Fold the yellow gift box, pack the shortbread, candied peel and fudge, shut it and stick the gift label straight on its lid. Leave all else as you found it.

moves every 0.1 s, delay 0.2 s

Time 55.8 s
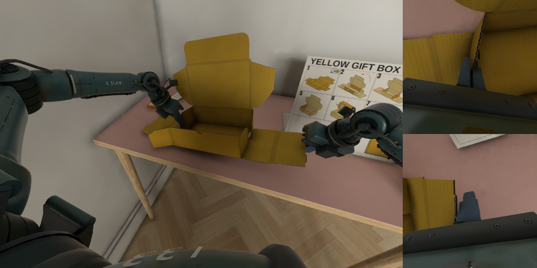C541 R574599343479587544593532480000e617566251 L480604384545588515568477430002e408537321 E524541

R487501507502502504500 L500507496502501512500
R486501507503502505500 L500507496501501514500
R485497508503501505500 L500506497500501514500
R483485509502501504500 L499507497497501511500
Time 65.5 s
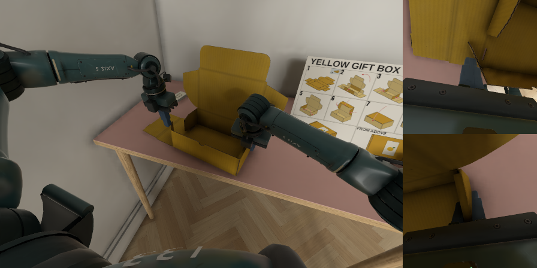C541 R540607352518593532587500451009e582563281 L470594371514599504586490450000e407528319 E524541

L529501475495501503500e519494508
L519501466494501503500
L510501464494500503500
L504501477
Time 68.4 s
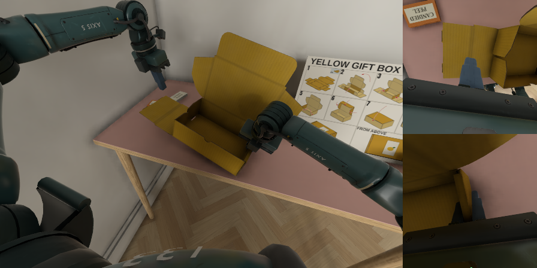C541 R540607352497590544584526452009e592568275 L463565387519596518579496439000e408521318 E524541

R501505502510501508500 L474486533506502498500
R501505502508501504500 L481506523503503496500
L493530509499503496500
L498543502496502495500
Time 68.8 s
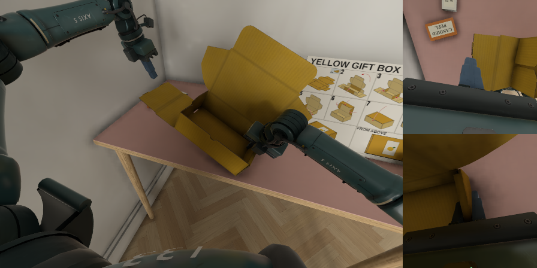C541 R541607352485585551579541455009e598573269 L454560398522594525577498436000e409521318 E524541

R500505503504502498500 L501541500496502495500
L509527495497501496500
R500505503504502497500 L518513490497501497500e500501500
R500505503501501493500 L516510491497500495500
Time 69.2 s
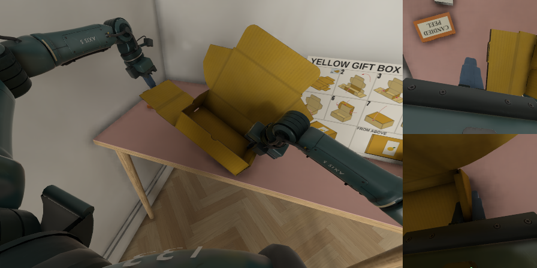C541 R541607352485584551579542455009e599573268 L454576399530594519574490434000e408528319 E524541

R500504503498501488500 L510514494496499493500
R499505503496501484500 L506519496495498492500
R499505503496501484500 L508518496496498491500
R499505503496500485500 L510516495496498491500
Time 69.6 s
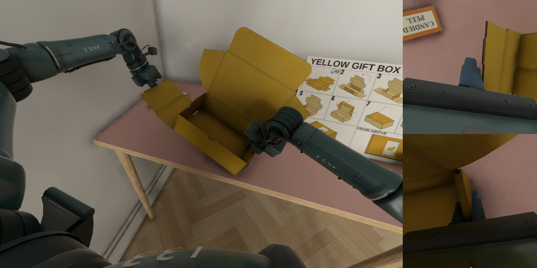C541 R541607352493588547582532452009e596571271 L459581395537592515573481435000e407530319 E524541

R499505503496500485500 L510515494495498491500
R499505503496500484500 L511513494493499489500
R499505503497500485500 L512508493493500488510
R500505503499500489500 L516492490496500492509
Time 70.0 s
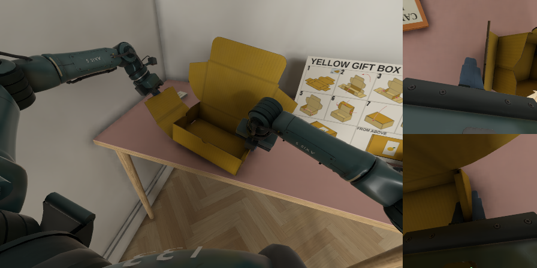C541 R540607352509593537586511451009e588566278 L463588393549587510572467439000e406535319 E524541

R501505502 L521476487499500496523
L525471484501501497500
L526478484502501496526
L526489485502501495500
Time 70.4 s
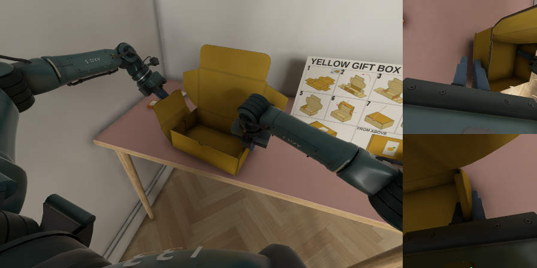C541 R539607352517593533587501451009e582563281 L471583388558581506567456440017e405536319 E524541

L527498486501502495524e499499499
L525510487501502496500e501501501
L522518489501501497515
L516526487501500500500
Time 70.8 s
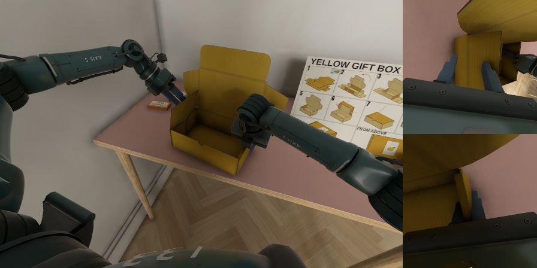C541 R539607352518593532587500451009e582563281 L482579382563577507563454438051e404535317 E524541

L511531485501499504500
L505530486502496509500
L501525491504494513500
L501519497506494515500
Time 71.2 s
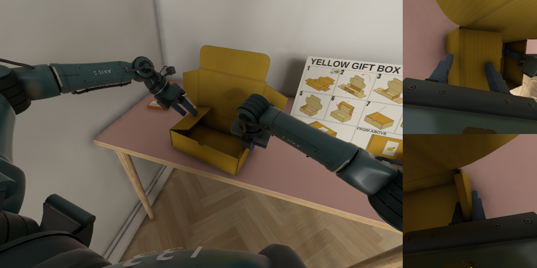C541 R539607352518593532587500451009e582563281 L488589377561578510565457438062e404536318 E524541

L501517501506493515496
L502516504507493515500e518485509
L501516505507493515492
L500517506508493515500
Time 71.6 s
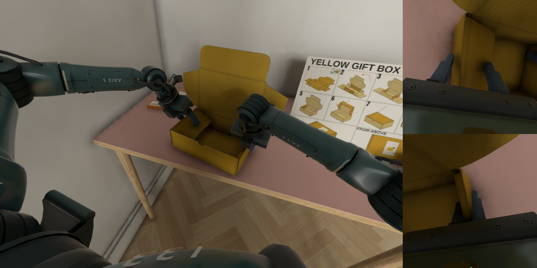C541 R539607352518593532587500451009e582563281 L489597376543588521578476442058e406533319 E524541

L499517506508493514494e520496510
L497513505505495509500e511501506
L495507505502498503488
L493503505
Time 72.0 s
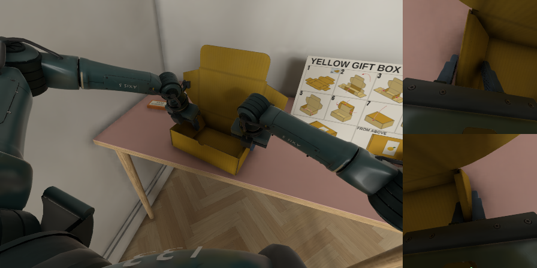C541 R539607352518593532587500451009e582563281 L489603378522591534586498449046e415528323 E524541

L493499505500500500485
L494497505
L493496506501500501482
L494496505
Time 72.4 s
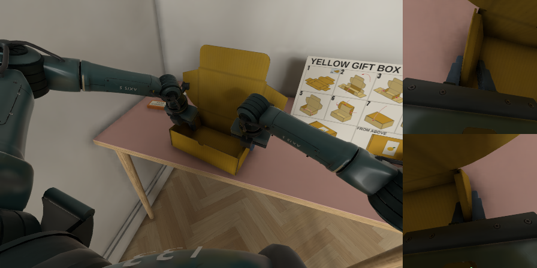C541 R539607353517593532587501451009e582563281 L487604379521591534586499450026e415529324 E524541

L496496503501500501490
L499498501501500501494
L500499501501499501495
L501500501500500500495
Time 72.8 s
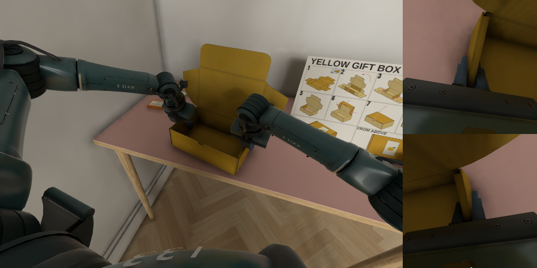C541 R539607353517593533587501451009e582563281 L485602380521591535586499450010e413529323 E524541

L501500501500500500495
hold
hold
L500500500499499499508
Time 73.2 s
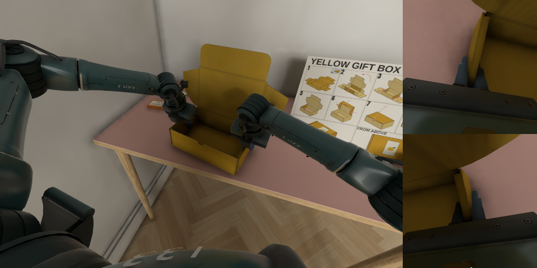C541 R539607352517593533587501450009e582563281 L485602380520591535586501450009e414529323 E524541

L500502500
L501505500
L501507500
L501508500500500500500
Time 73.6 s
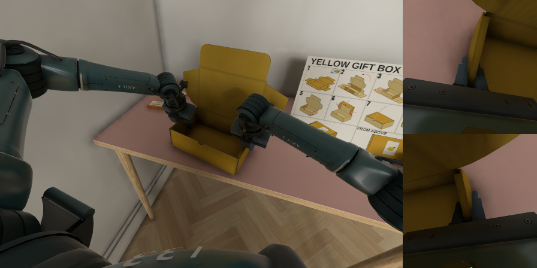C541 R539607352518593532587501450009e582563281 L485603380520591535586500450009e414529323 E524541

L500510499
L500513499500499500508
L500515499
L500516499
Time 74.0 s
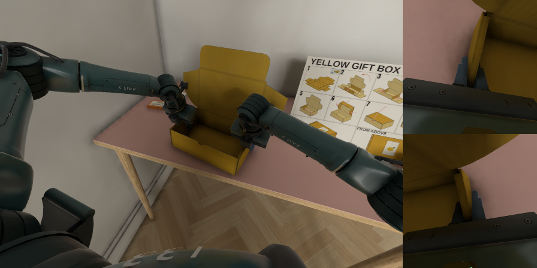C541 R539607353518593532587501450009e582563281 L486604380521591536586500449010e414530324 E524541

L499516499
L499518499
L500520499
L500522499
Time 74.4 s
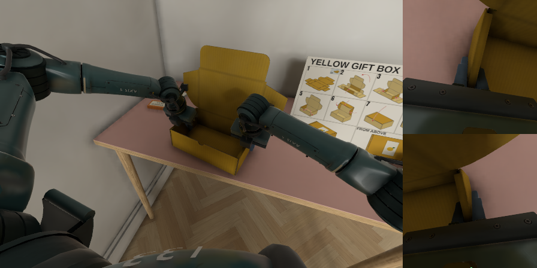C541 R539607353517593532587501450009e582563282 L486606381520591535587500450010e414531324 E524541

L500521500501500500508
L500521500
hold
hold
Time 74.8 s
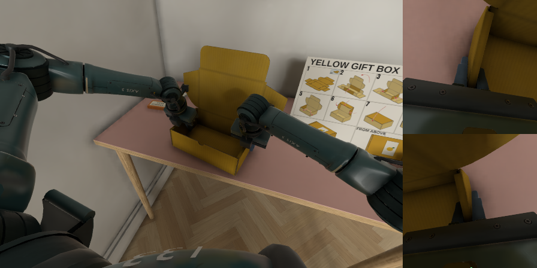C541 R539607353517593532587501450009e582563282 L485606381519592533587500450010e415531325 E524541

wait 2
R502503503 L500511501
R502501503504499496521 L500504501503500498520
L500502501503500498500
R502501502 L501502501
